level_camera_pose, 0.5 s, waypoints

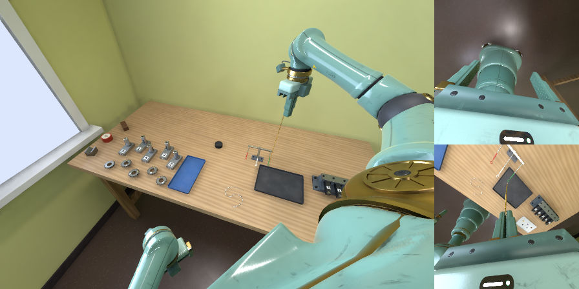R 257 329 523, 3 100 -5, 81 1 58, 3. L -145 691 137, 0 100 0, 81 0 58, 110. Head -36 43. Camera 736, 0 68 73, 100 0 0
R564582381503600495581501558003 L464673284500600500581500558110 E500500

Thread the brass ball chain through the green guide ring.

R566584384503600495581500558005
